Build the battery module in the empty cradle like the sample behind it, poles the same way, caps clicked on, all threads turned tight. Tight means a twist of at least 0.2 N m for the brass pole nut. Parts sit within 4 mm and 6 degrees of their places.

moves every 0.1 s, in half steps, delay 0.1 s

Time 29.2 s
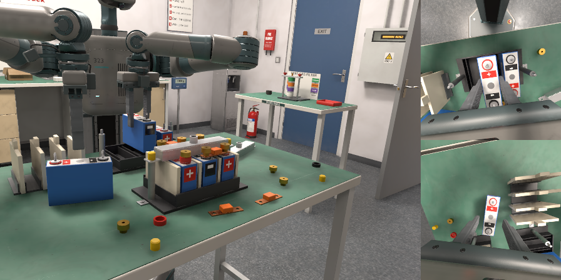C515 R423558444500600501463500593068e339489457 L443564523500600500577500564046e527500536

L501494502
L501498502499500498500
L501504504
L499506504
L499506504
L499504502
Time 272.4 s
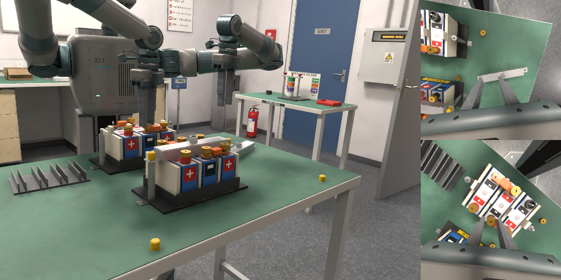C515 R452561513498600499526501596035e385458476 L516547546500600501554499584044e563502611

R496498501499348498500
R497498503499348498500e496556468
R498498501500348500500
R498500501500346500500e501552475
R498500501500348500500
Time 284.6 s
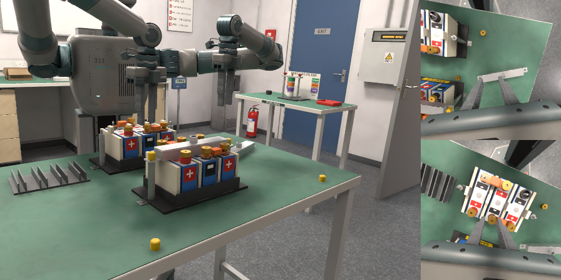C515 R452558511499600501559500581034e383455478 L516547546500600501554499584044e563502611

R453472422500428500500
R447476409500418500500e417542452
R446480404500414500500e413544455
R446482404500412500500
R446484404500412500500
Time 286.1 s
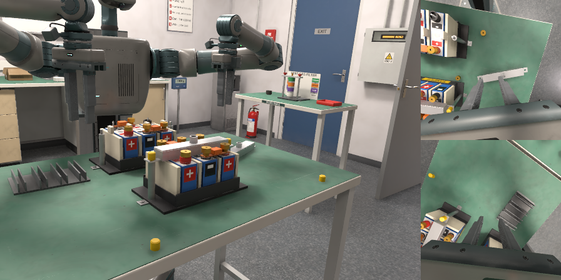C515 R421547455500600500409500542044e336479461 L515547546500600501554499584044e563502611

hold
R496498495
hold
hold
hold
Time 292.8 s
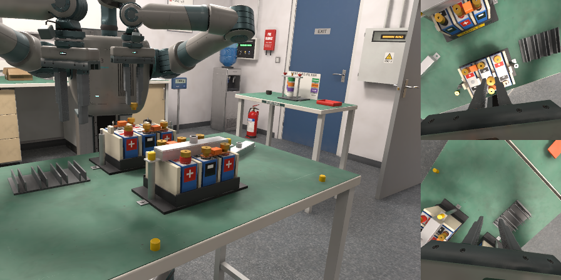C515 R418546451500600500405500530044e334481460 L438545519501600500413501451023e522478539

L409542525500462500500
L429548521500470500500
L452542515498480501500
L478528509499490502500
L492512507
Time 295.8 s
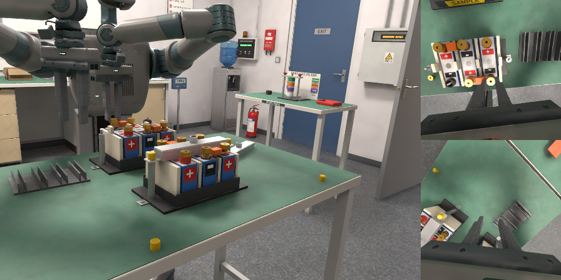C515 R418547451500600500405500530044e334481460 L422560523500600501426500433023e506479527

L501498502500636500500
L501498502500648500500
L501498502500650500500
L501498502500652500500
L501498502500652500500
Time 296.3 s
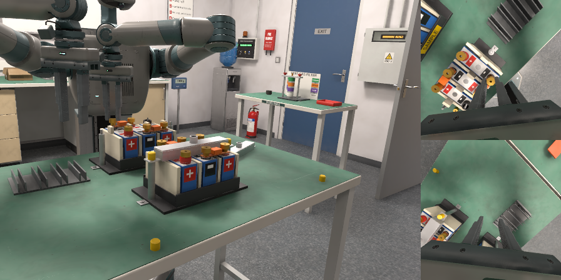C515 R418547451500600500405500530044e334481460 L422560523501600501401500511023e506487524

L501498502500652500500e503544491
L501498502500652500500
L501498502500652500500
L501498502500652500500
L499498502501652502500
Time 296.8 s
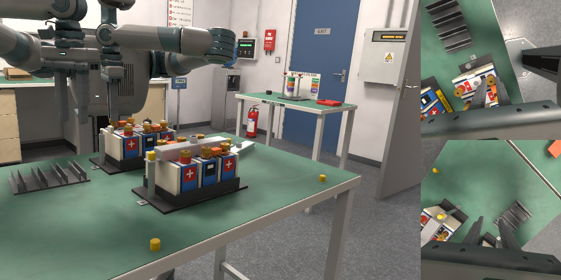C515 R418547451500600500405500530044e334481460 L423560523501600500465500594023e506496522

L499498502501652502500
L499498502500650500500e500540494
L499498502500650500500
L499498502500652500500
L499498502500652500500
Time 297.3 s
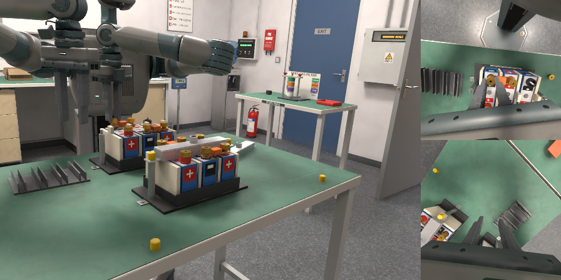C515 R418546451500600500405500530044e334481460 L423560523500600499567500575023e505505520

L499498502500652500500
L499498502500650500500
L499498502500648500500
L499498502500646500500
L499498502500644500500
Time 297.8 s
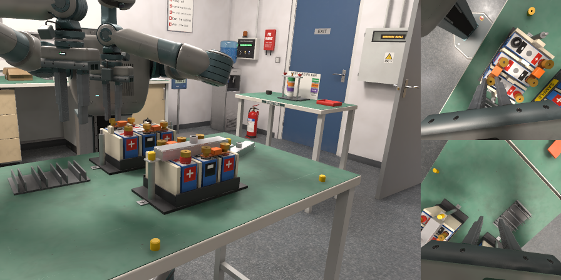C515 R418547451500600500405500530044e334481460 L422560523500600500597500475023e504513519

L499498504500646500500
L499498504500642500512e498522499
L499498504500574500500e515456508
L501498504500480500500e530412516
L502498501500402500500
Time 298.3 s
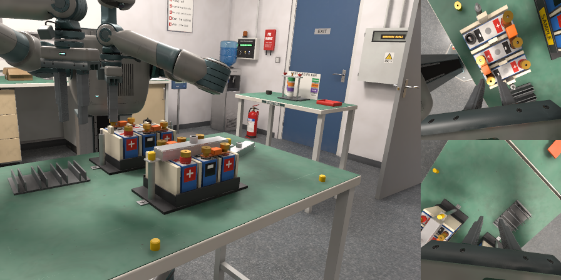C515 R418547451500600500405500530044e334481460 L422560523499600501534501406035e502518518

L503498503500366500500e519432515
L501500504500356500500
L501498502500354500500
L501498502500352500500
L501498502498352501500
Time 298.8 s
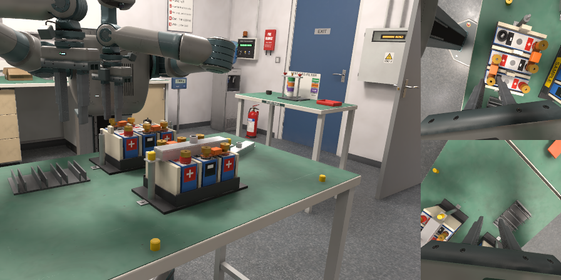C515 R418547451500600500405500530044e334481460 L422560523500600500593500463035e506502521

L501498504498354501500e507462510
L501498504500354500500
L501498504501354502500
L501498502501354502500e506460513
L501498502498352501500
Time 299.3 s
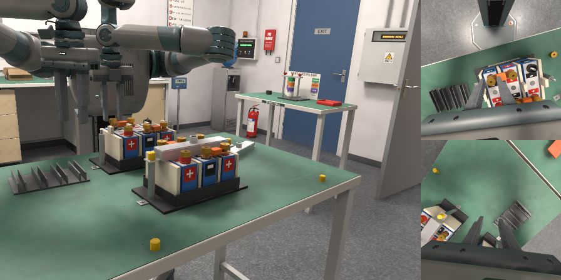C515 R418547451500600500405500530044e334481460 L422560523501600500577500563035e506494523

L501498502500350500500
L501498504500348500500
L501498504500348500500e503454516
L501498504498346501500
L501498502498346501500
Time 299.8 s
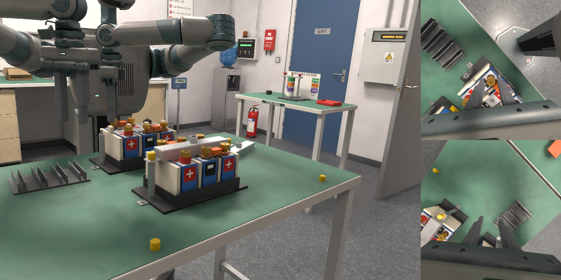C515 R418547451500600500405500530044e334481460 L422560523501600500480500598035e506484525

L501498504500346500500
L501498504500346500500e495450518
L501498502500346500500
L501498502498346501500
L499498502498346501500
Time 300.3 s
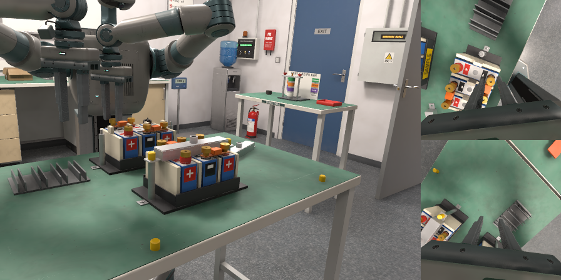C515 R418547451500600500405500530044e334481460 L422560523501600501403500526035e504473529

L501498504500348500500e485442526
L501498504500348500500
L501498502500346500500
L501498502500360500500
L501498502500404500500
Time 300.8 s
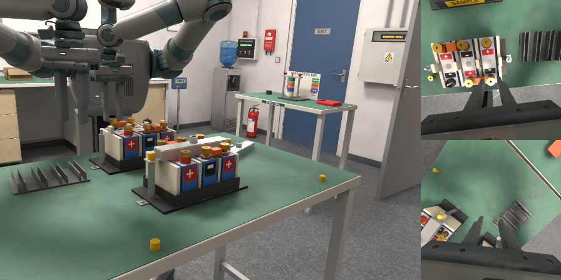C515 R418547451500600500405500530044e334481460 L422560523500600501434501425035e500461534

hold
hold
hold
hold
hold
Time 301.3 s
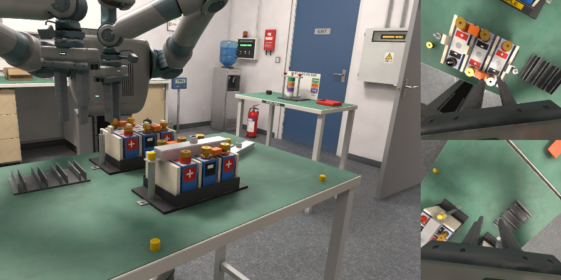C515 R418547451500600500405500530044e334481460 L422560523500600501470501405035e497456536

L499498504
hold
L500498506
hold
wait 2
L501500504500548500465
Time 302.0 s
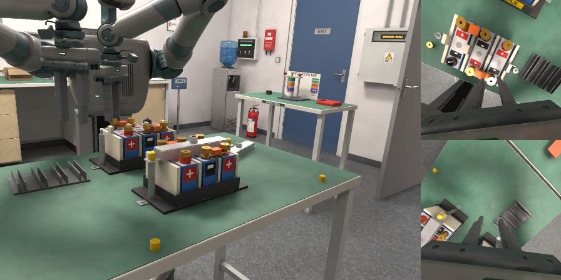C515 R418547451500600500405500530044e334481460 L422560523500600501470501405035e497456536

L501500504500596500500
L503500503500636500500
L503500503500648500500
L503500503500650500500e528564475
L502500501500650500500
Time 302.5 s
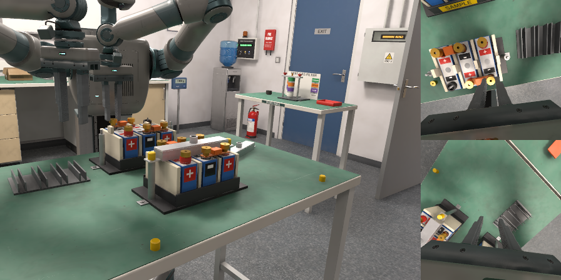C515 R418547451500600500405500530044e334481460 L422560523500600501413501450024e501464533

L501500502501650502500
L501500502501652502500e517560480
L501500502501652502500
L499500502501650502500
L499500502501650502500
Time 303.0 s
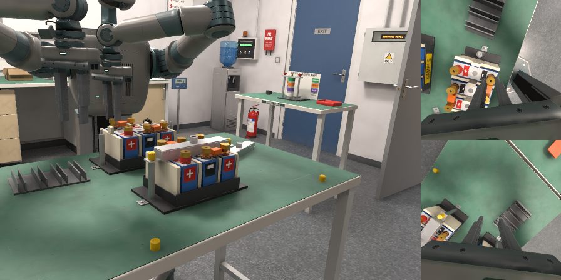C515 R418547451500600500405500530044e334481460 L423560523501600501416500554024e504475528

L499500502501650502500e508554485
L497500503501652502500
L497500503501652502500
L497500503500652500500
L497500505500650500500e507550488
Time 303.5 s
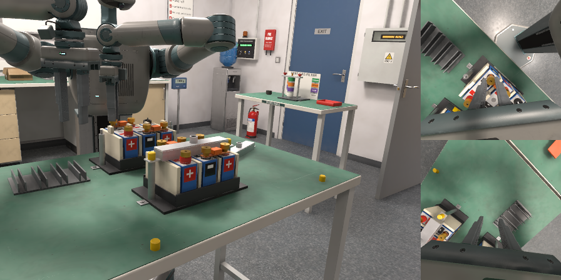C515 R418547451500600500405500530044e334481460 L423560523501600500508500600023e506486525

L497500505501650502500
L497500505501650502500
L497500505501652502500
L498500507500652500500e504544493
L500500506500652500500
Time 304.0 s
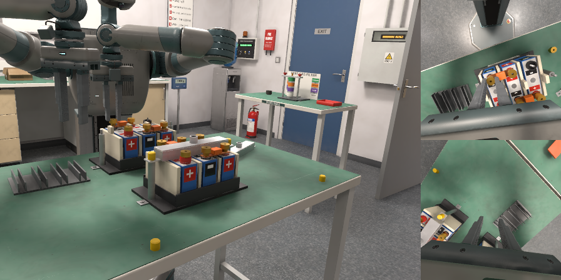C515 R418547451500600500405500530044e334481460 L423560523500600499592500539023e506496522

L500500506500652500500
L500500506502650499500
L500500506502650499500
L500500506502650499500
L500500506500636500512e494534495
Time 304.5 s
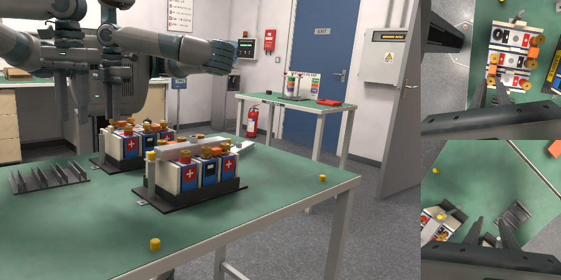C515 R418547451500600500405500530044e334481460 L422560523500600499577500437023e506504521

L502500506500556500500
L502500506500464500500
L501498504500392500500
L501498502500362500500
L501498502500356500500e507462508
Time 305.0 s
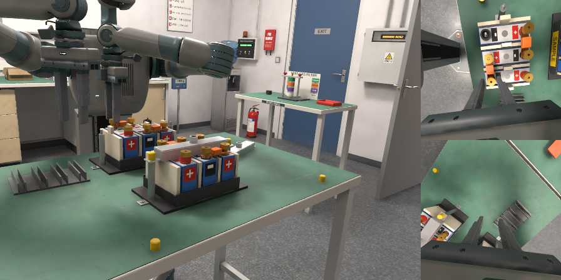C515 R418547451500600500405500530044e334481460 L422560523500600500574500433035e506506520

L501498502501354502500
L501498504501354502500
L501498504501352502500
L501498504500352500500e503460510
L501498502500354500500
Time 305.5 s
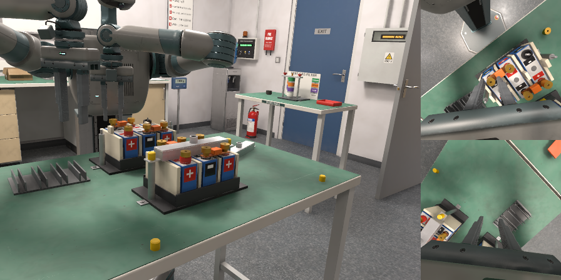C515 R418547451500600500405500530044e334481460 L422560523500600500595500531035e507499522

L501498502500354500500
L501498502500354500500e503458511
L501498504500352500500
L501498504500350500500
L499498504498348501500
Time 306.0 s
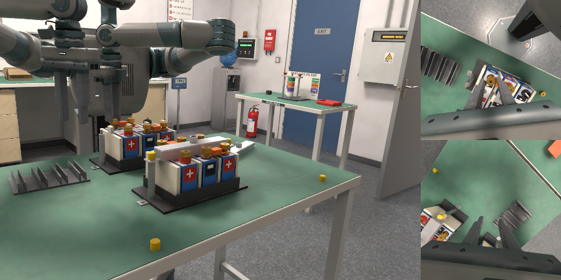C515 R418546451500600500405500530044e334481460 L422560523501600500519500598035e506489524

L501498502498346501500e501454516
L501498502498346501500
L501498502501346502500
L501498504501346502500e496450520
L501498504500346500500
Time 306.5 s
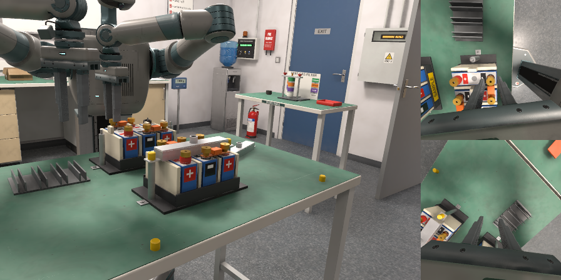C515 R418547451500600500405500530044e334481460 L422560523500600500421500561035e505479527

L501498504500346500500
L499498504500348500500
L499498502500348500500
L501498502500346500500
L501498502500346500500e477438526
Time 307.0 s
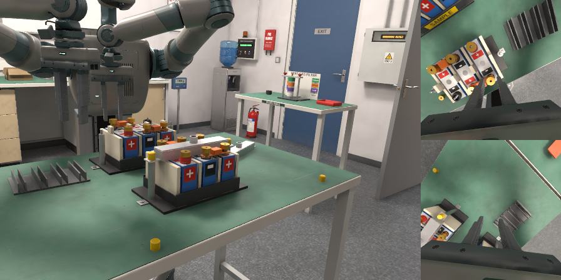C515 R418547451500600500405500530044e334481460 L422560523500600501410500456035e503468531

L501498502500346500500
L501498504500368500500
L501498504500416500500
L501498504500460500500
hold
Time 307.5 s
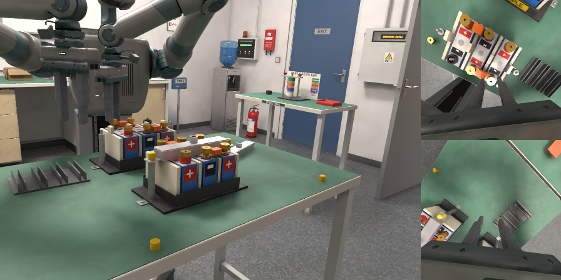C515 R418546451500600500405500530044e334481460 L422560523499600501479500402035e498455536

hold
hold
L501498502499550498465
L501498502498600499500
L501500504500640500500
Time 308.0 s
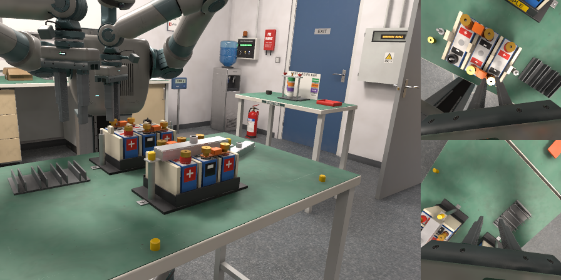C515 R418547451500600500405500530044e334481460 L422560523500600501470500405024e497455536

L501500504501652502500
L501500502501654502500
L501500502500654500500
L501500502500654500500e521558479
L501500502500654500500
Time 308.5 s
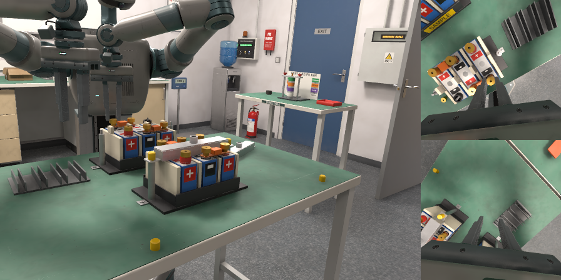C515 R418547451500600500405500530044e334481460 L422560523501600501402501482023e503469531

L501500502501654502500
L499500502501654502500
L499500502501654502500
L499500502501654502500e512554486
L499500502501654502500
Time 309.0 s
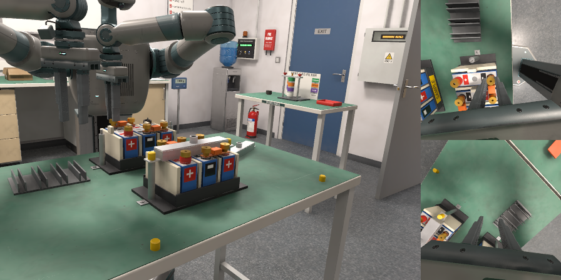C515 R418547451500600500405500530044e334481460 L423560523501600500440501580023e505480527

L497500503501654502500
L497500503501652502500
L497500503501650502500
L497500503501648502500e503548491
L497500505500646500500
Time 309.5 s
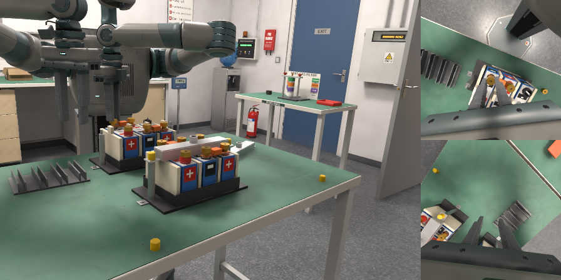C515 R418547451500600500405500530044e334481460 L423560523501600499544500590023e506490524

L497500505500646500500
L497500505500646500500
L497500505502648499500
L497500505502648499500e500544492
L499500504502648499500
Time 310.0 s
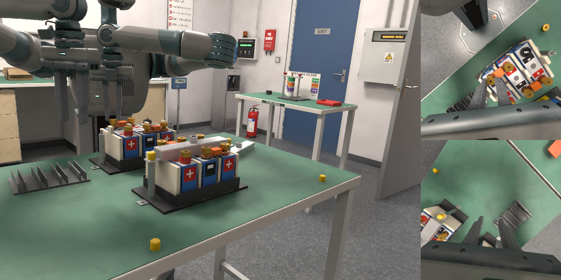C515 R418547451500600500405500530044e334481460 L422560523500600499600500505023e506499522

L500500506500646500500
L500500506500646500500
L500500506500646500500
L499500504500604500512
L501500504500516500500e502506501
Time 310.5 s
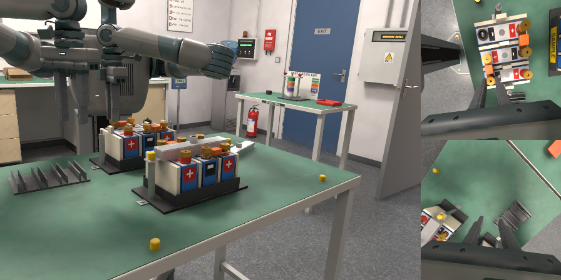C515 R418547451500600500405500530044e334481460 L422560523500600500554500416023e505507520

L501500504500430500500
L501498504500376500500
L501498504500358500500e511460509
L501498502500354500500
L501498502500354500500
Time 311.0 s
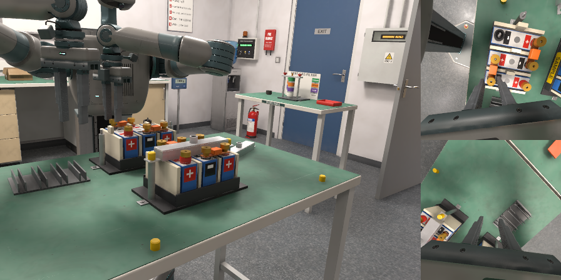C515 R418547451500600500405500530044e334481460 L422561523500600500590500456035e506505521

L501498502501354502500
L501498504501354502500
L501498504501354502500e508462512
L501498504500354500500
L501498502500352500500
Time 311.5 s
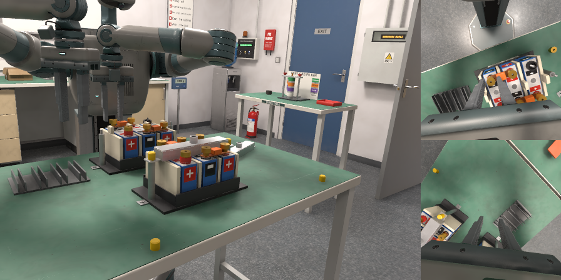C515 R418547451500600500405500530044e334481460 L422561523500600500582500557035e506497522

L501498502500352500500
L501498502500352500500
L501498504500350500500e500454515
L501498504498348501500
L501498504498346501500
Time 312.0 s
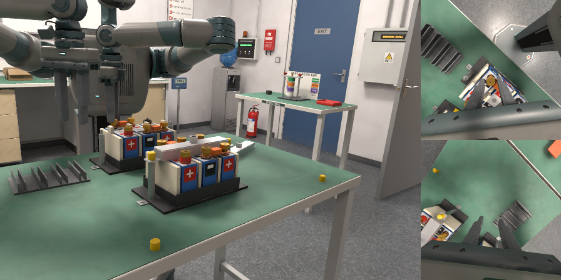C515 R418547451500600500405500530044e334481460 L422561523501600500489500599035e506488524

L501498504498346501500
L501498504500346500500e494452516
L499498502500346500500
L499498502500346500500
L499498502500346500500
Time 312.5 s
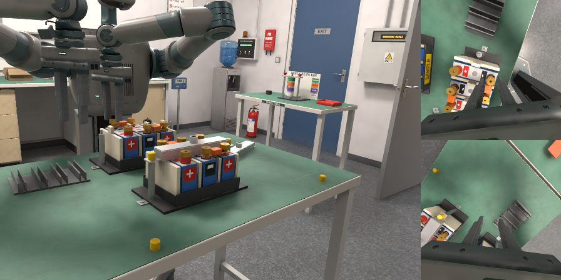C515 R418547451500600500405500530044e334481460 L422560523501600500406500534035e505476528

L501498504500346500500e490446522
L501498504500346500500
L501498502498346501500
L501498502498346501500
L501498502500350500500
